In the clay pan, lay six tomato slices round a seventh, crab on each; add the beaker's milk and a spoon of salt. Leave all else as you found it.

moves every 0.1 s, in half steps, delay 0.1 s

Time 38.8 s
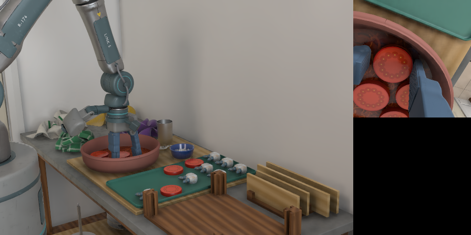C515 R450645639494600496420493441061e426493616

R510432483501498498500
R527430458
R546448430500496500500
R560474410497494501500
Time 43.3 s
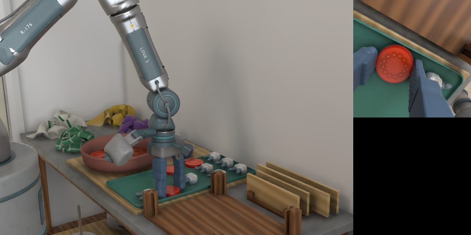C515 R486647591495600496430494429053e447497584

R481418528500506500500
R467438557500512500500
R453464581500520500500
R445486598500522500500
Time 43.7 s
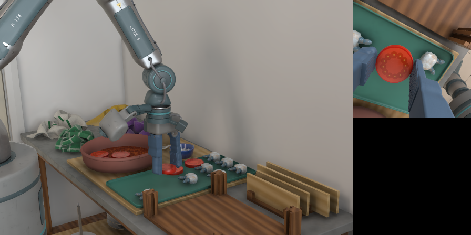C515 R483632596496600496426494433053e436488586

R441494600500522500500
R439500601502522501500
R441500600502524501500
R441498600502524501500
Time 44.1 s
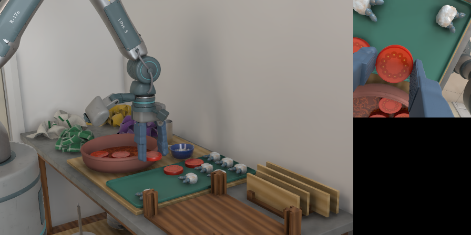C515 R471630616495600496416494446053e429485596

R441498600503524499500
R440498602503524499500
R441500600502522501500
R443500601503522502500
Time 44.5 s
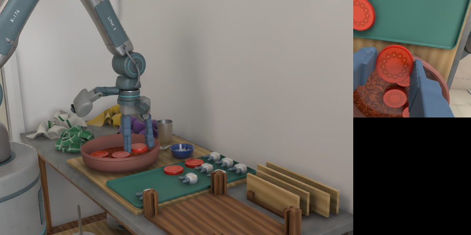C515 R459630636495600497408494461053e422485607

R443500601503524502500
R441498600502524501500
R441498600502524501500
R442498598503522502500
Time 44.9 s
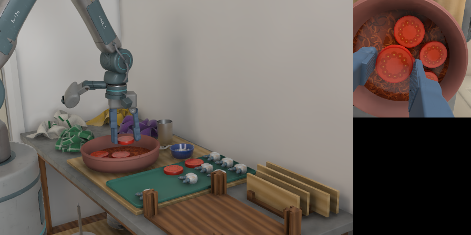C515 R448630657494600497403494476053e416488618

R446500592503522502500
R461512567502516501500
R477522540503508499500
R491520516
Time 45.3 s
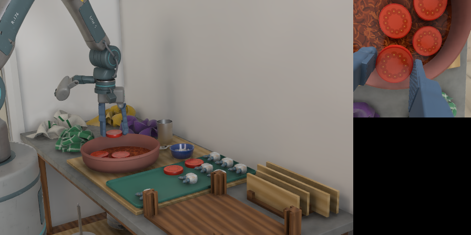C515 R437631675494600498401494491053e410491627

R498506503502502501500
hold
R499496497502500501500
hold
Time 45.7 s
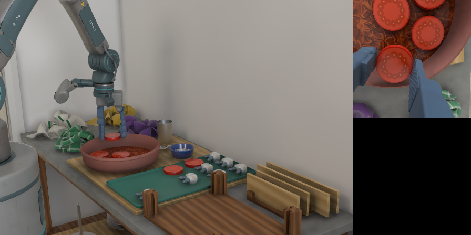C515 R436634677494600499400494493053e411493629

hold
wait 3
R499496495
hold
hold
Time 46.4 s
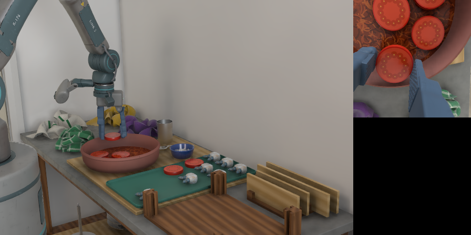C515 R436634677493600500401493492053e411493629

hold
R502516497500496500500
R504534493500492500500
R502542492500492500500
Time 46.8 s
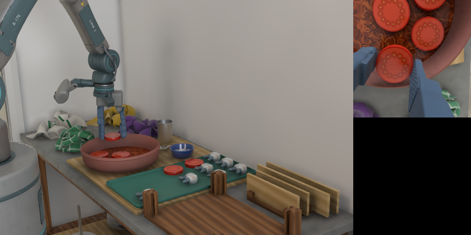C515 R436635677493600500401493491053e411493629

R500538496
R498528496
R498520499
R499508497
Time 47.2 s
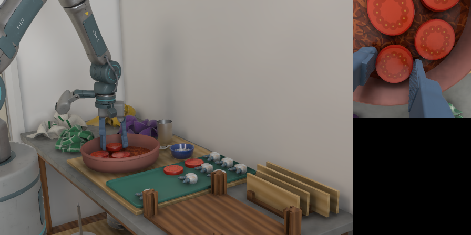C515 R436643676493600499401493488053e414498633

hold
hold
hold
R498498499500500500508
hold
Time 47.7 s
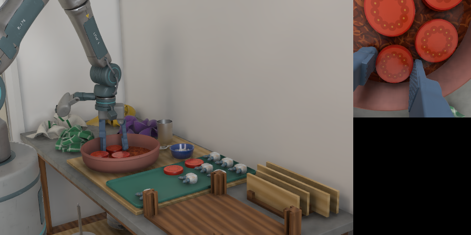C515 R436645676493600499401493488053e415499634

hold
R499496497
R499492497
R499468497
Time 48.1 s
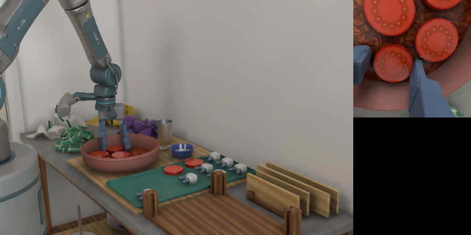C515 R436645676493600499401493488061e415499634

R505444496
R525428485501504498500
R551432472500508500500
R579456460500510500500
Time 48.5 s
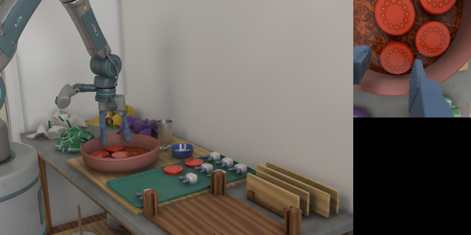C515 R438636675494600499401494489061e413494629

R597482453500512500503
R606498446498514499500
R607498444498514499500
R604498445498512499500
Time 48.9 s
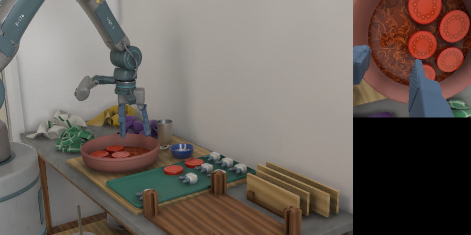C515 R457630667493600500400493497061e421493621

R606498446501512498500
R606498446499514497500
R606498446499514497500
R603502447498512499500
